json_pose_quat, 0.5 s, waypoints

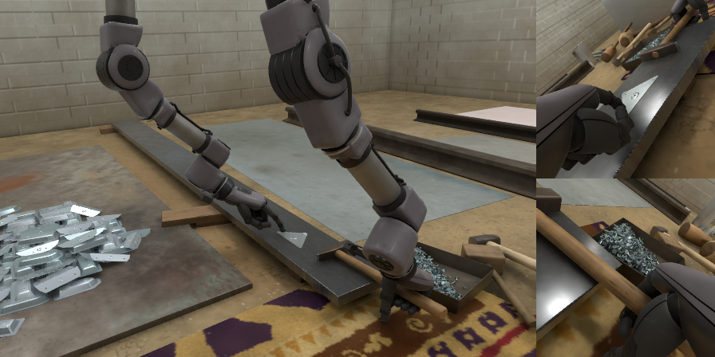R 292 -311 24, -2 11 -99, 99 11 0, 9, tips 15 7 125, 20 32 103, 5 30 93, -10 28 92, -24 28 93. L 248 93 63, 14 -16 -98, -78 59 -21, 0, tips 32 -78 94, 26 -110 121, 5 -40 64, -11 -38 59, -27 -36 54. Base. Camera -338 -742 549, 57 76 -31, 79 -61 -4
{"right": {"position": [0.292, -0.311, 0.024], "rotation": [0.045, -0.668, -0.742, -0.037], "gripper": 0.009, "thumb": [0.015, 0.007, 0.125], "index": [0.020, 0.032, 0.103], "middle": [0.005, 0.030, 0.093], "ring": [-0.010, 0.028, 0.092], "little": [-0.024, 0.028, 0.093]}, "left": {"position": [0.248, 0.093, 0.063], "rotation": [0.030, -0.440, 0.892, -0.102], "gripper": 0.000, "thumb": [0.032, -0.078, 0.094], "index": [0.026, -0.110, 0.121], "middle": [0.005, -0.040, 0.064], "ring": [-0.011, -0.038, 0.059], "little": [-0.027, -0.036, 0.054]}, "base": [0.000, 0.000, 0.000]}

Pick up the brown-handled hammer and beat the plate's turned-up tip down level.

{"right": {"position": [0.291, -0.312, 0.024], "rotation": [0.044, -0.667, -0.743, -0.043], "gripper": 0.006, "index": [0.020, 0.029, 0.095], "middle": [0.005, 0.028, 0.081], "ring": [-0.009, 0.024, 0.078], "little": [-0.024, 0.026, 0.087]}, "left": {"position": [0.248, 0.093, 0.062], "thumb": [0.032, -0.078, 0.095], "ring": [-0.011, -0.037, 0.058]}}
